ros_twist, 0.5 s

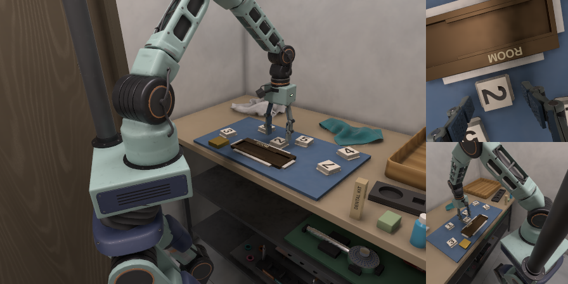R 498 210 63, 0 0 -100, -41 91 0, 76. Base. Camera -4 -683 531, 24 87 -44, 95 -30 -6

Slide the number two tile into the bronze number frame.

twist: {linear: {x: 0.002, y: -0.004, z: -0.031}, angular: {x: 0.00, y: 0.00, z: -0.01}}
gripper: {position: 0.036}
cmd_vel: {linear: {x: 0.000, y: 0.000}, angular: {z: 0.000}}
